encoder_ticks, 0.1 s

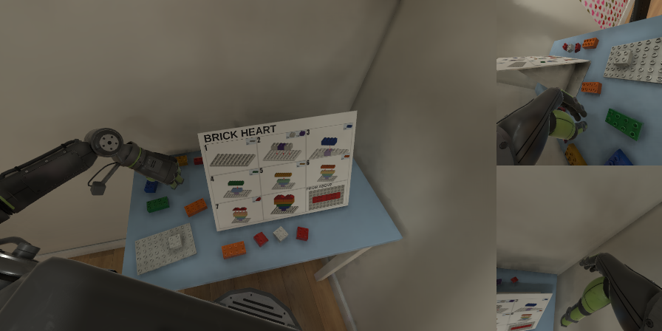R joints 109 17 -59 65 -117 104 -141, 585 -109 550, -1 0 -100, 100 0 -1, 96, tips 15 -12 123, 21 106 124, 4 106 125, -13 107 122, -28 104 102. L joints 3 67 -18 104 93 -60 -84, 386 343 71, 26 9 -96, -3 100 9, 5, tips 15 -37 125, 24 -57 126, 6 -57 126, -10 -40 66, -21 -39 60. Torso joints 472. Base. Camera 94 21 652, 58 15 -80, 25 -97 0
3283,2239,1376,2782,711,3231,449,96,15,-12,123,21,106,124,4,106,125,-13,107,122,-28,104,102,2084,2808,1843,3226,3102,1362,1093,5,15,-37,125,24,-57,126,6,-57,126,-10,-40,66,-21,-39,60,472,0,0,2048

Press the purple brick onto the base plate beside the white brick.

3283,2238,1375,2780,711,3230,448,96,15,-12,123,21,106,124,4,106,125,-13,107,122,-28,104,102,2182,2735,1804,3177,3082,1316,1153,46,15,-14,125,24,-77,126,6,-79,126,-10,-40,66,-21,-39,60,472,0,0,2048
